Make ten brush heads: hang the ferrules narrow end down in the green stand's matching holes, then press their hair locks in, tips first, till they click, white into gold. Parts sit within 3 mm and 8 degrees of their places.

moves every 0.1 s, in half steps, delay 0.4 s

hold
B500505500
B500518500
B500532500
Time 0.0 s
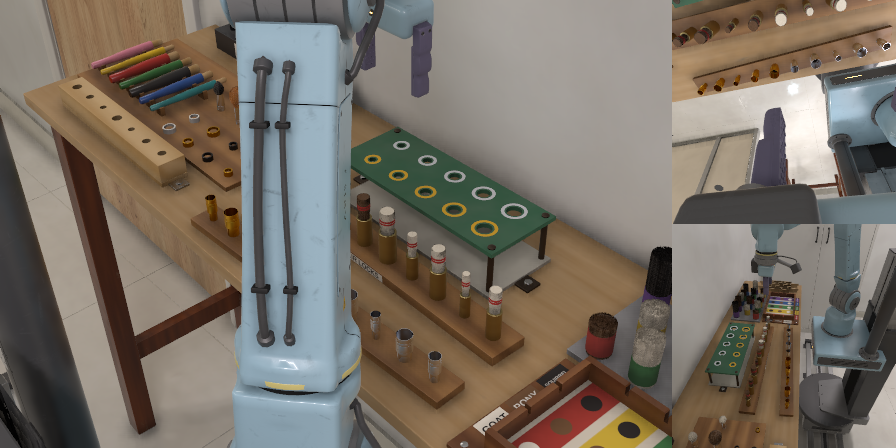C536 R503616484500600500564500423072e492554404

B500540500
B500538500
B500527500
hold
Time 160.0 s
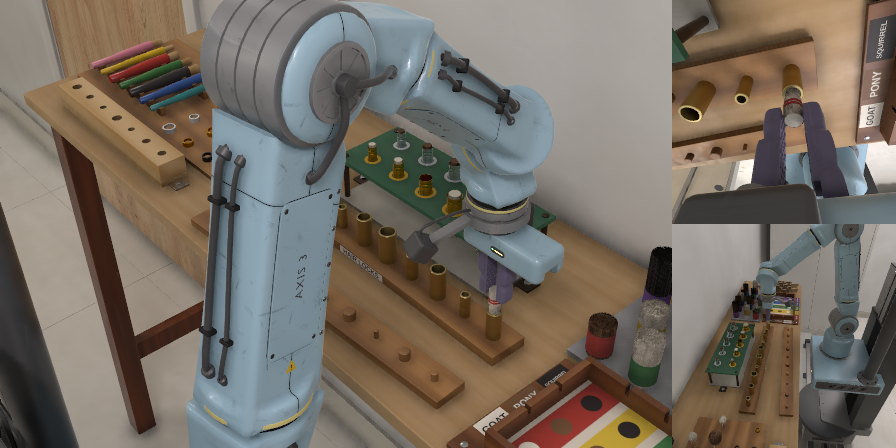C536 R534669453500600500563500423013e489572403

R500454500
R500428500
R499414506
R489432538
R478460575
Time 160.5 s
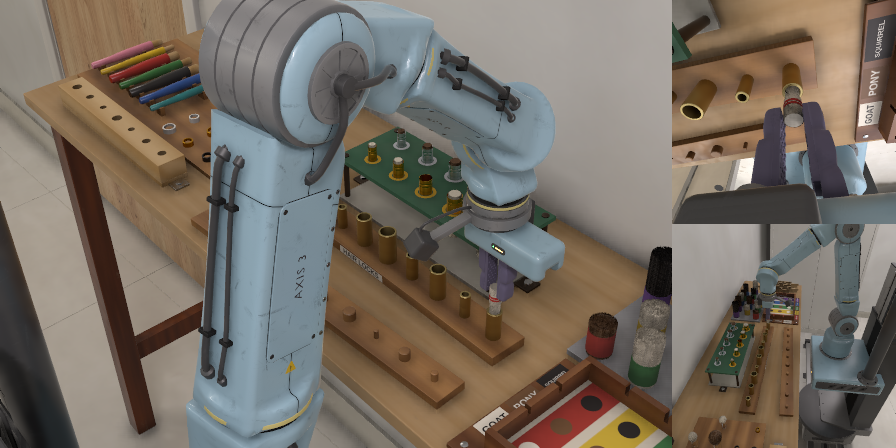C536 R534666453500600500563500423013e487571401

R474478594
R474484594
R473488596
R473490596
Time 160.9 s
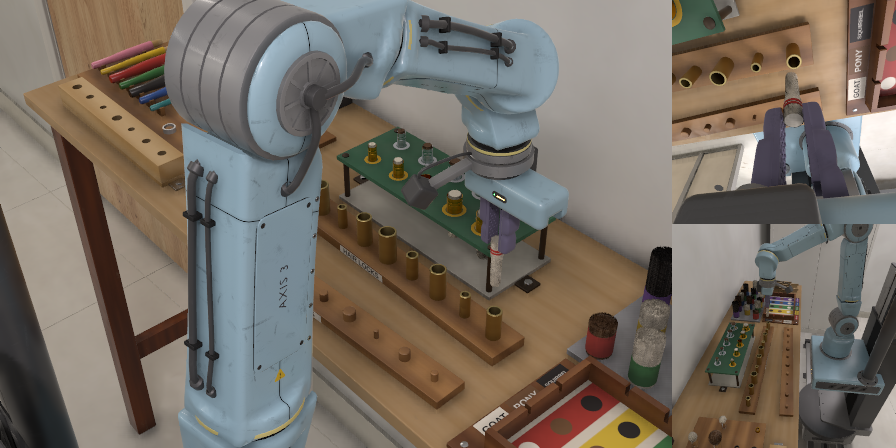C536 R532650461500600500563500423013e485571400

R474492594
R474496594
R475502587
R478506575
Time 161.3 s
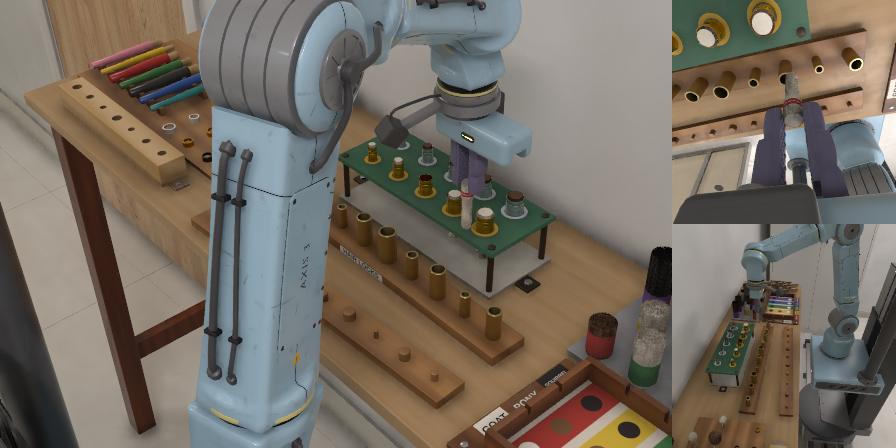C536 R526647479500600500563500423013e490574412

R485512554
R490516533
R497510514
hold
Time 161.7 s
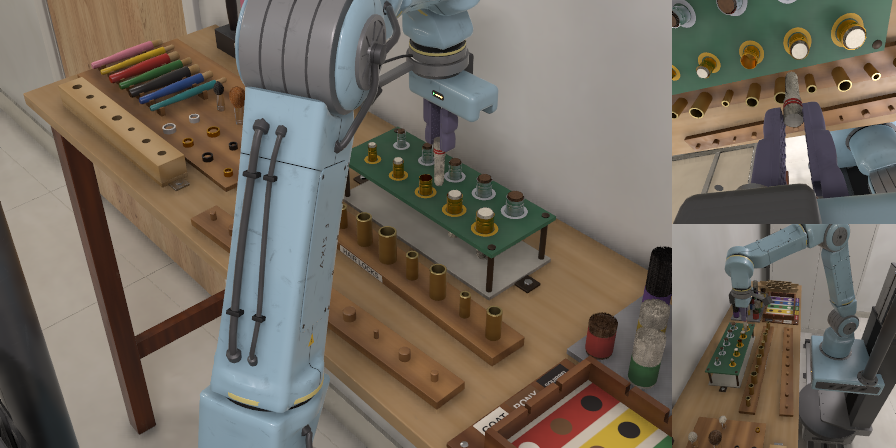C536 R520646498500600500563500423013e493578425

R500500500
hold
R500502500
R498508500
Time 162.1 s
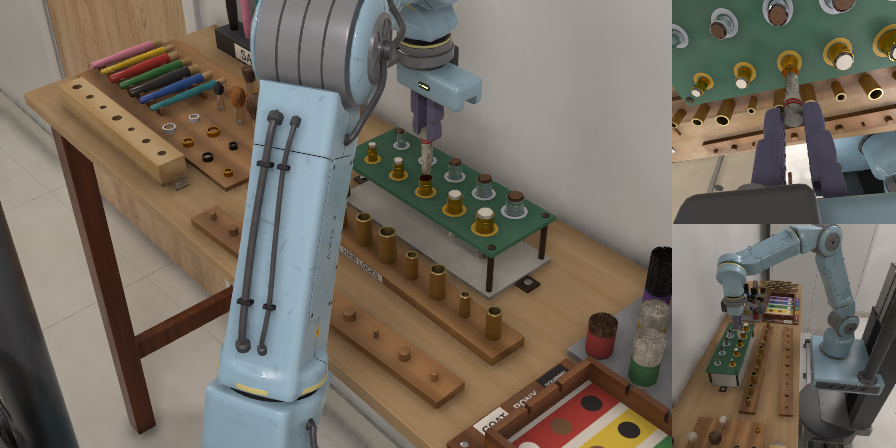C536 R518648504500600500563500423013e494580428

R499516498
R500532500
R500546500
R500552500
R500546498
R500536500
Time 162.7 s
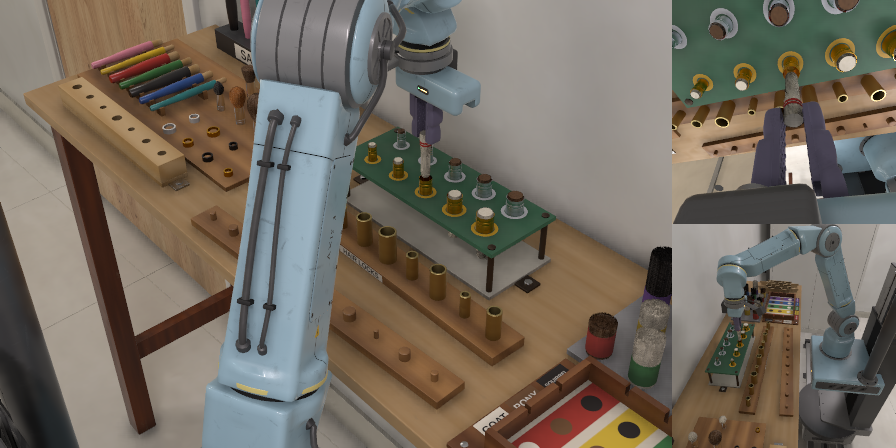C536 R518651504500600500563500423013e494580429

R500526500
R500514500
R500506500
hold
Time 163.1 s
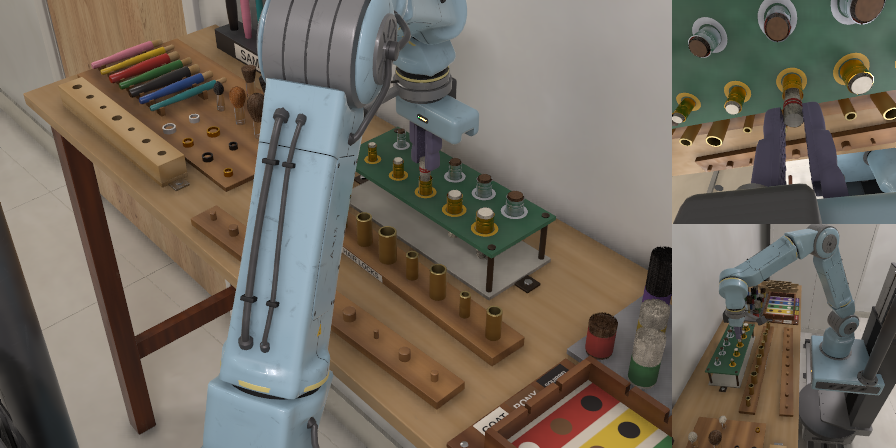C536 R518661504500600500563500423013e495582431

hold
hold
R500500500500500500510
R500500500500500500505
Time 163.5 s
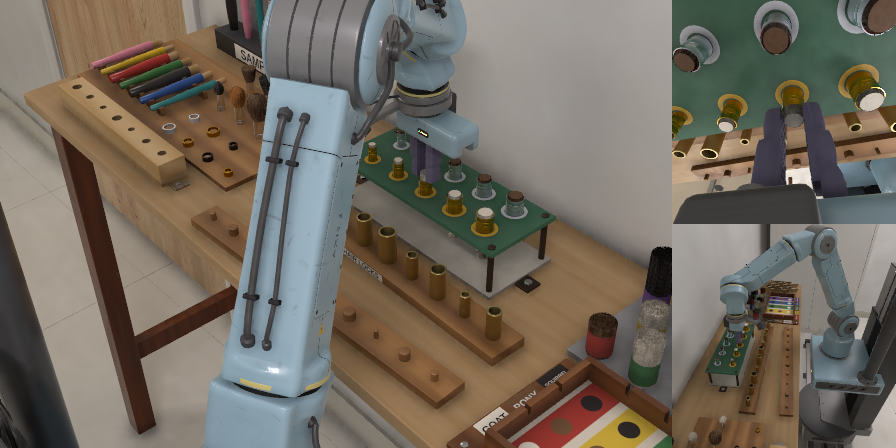C536 R518664504500600500563500423013e496582432

hold
hold
hold
hold
R500496500
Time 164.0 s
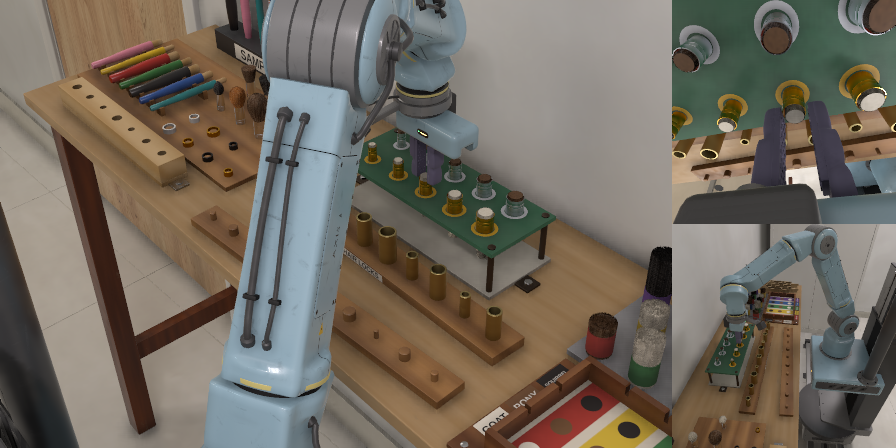C536 R518664504500600500563500423020e496582432

R498488501
R503486497
R511490488
R514500485
R506510491
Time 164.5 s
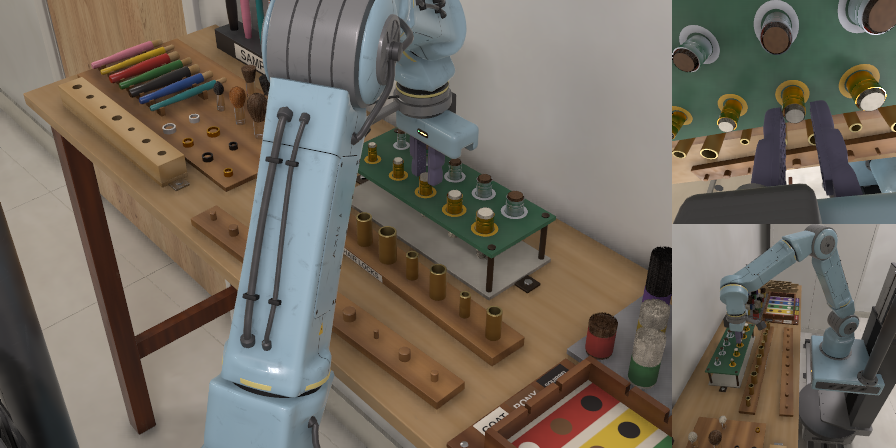C536 R518663504500600500563500423018e495582432

R502514499
R502512500
R500508500
hold
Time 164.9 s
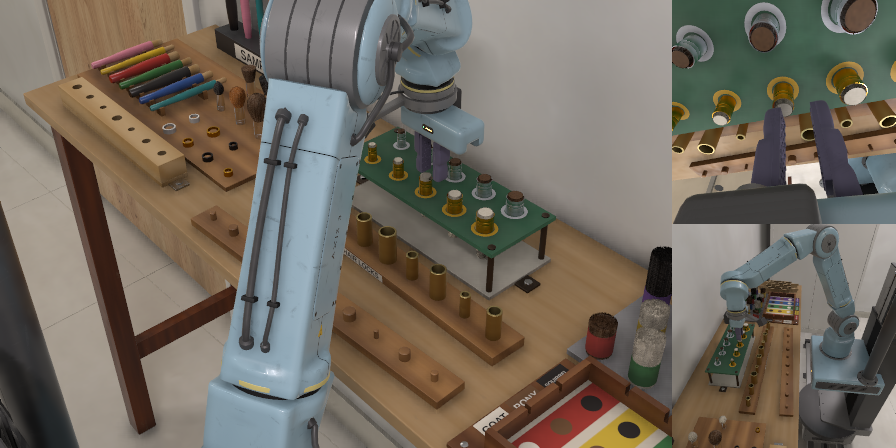C536 R520662502500600500563500423018e496581430

hold
R500486498
R497462497
R484434488
R472420479500500500540
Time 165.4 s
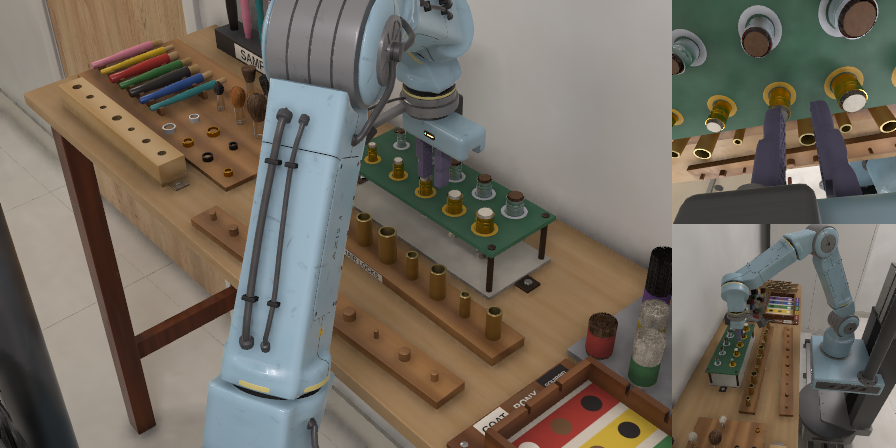C536 R520663502500600501563500423018e496581431

R464416471500500500540
R460420470500500500540
R460430470498500500540
R465440473498500500534
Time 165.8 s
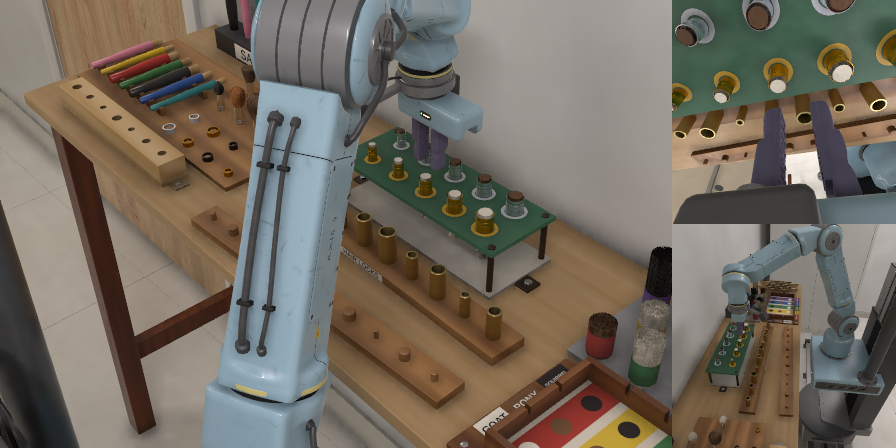C536 R517651499500600500563500423018e492578425

R474454479
R480470487
R491486494
hold
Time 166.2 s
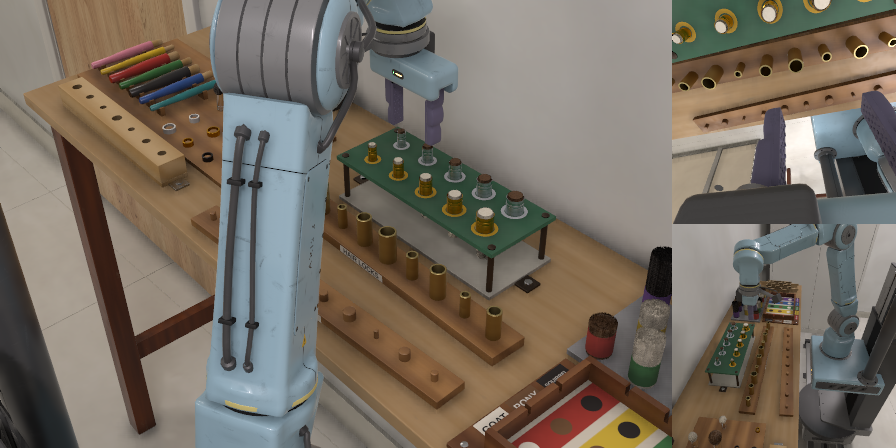C536 R508634492500600500563500422072e487574415

R500502500
hold
hold
hold
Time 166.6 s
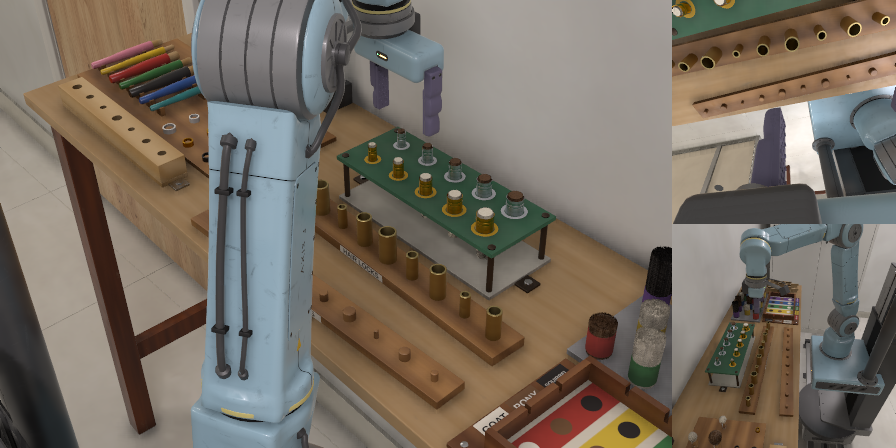C536 R507632491500600500563500423072e485573413

hold
hold
hold
hold
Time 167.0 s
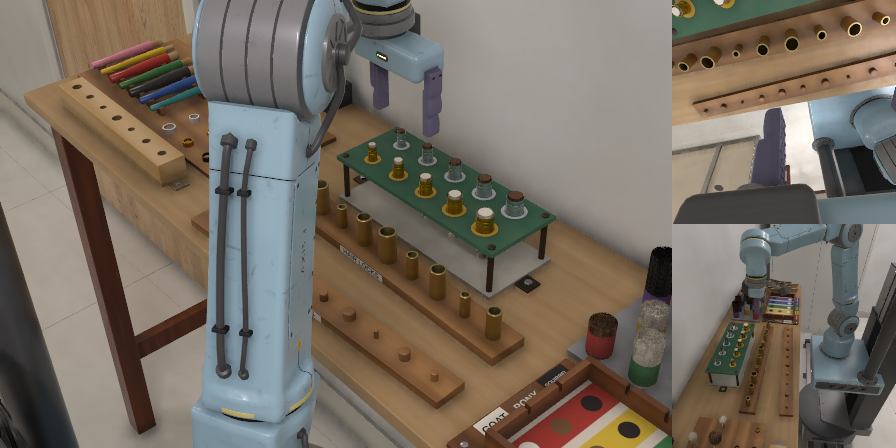C536 R507632491500600500563500423072e485573413

hold
hold
hold
hold
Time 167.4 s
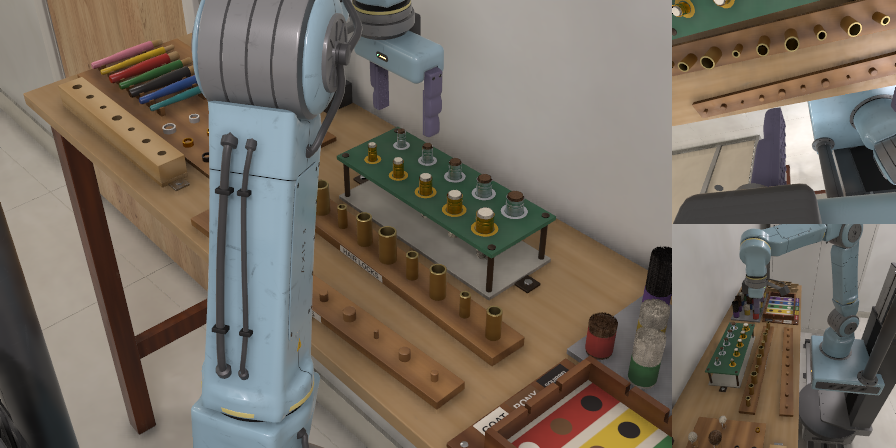C536 R507632491500600500563500423072e485573413

done
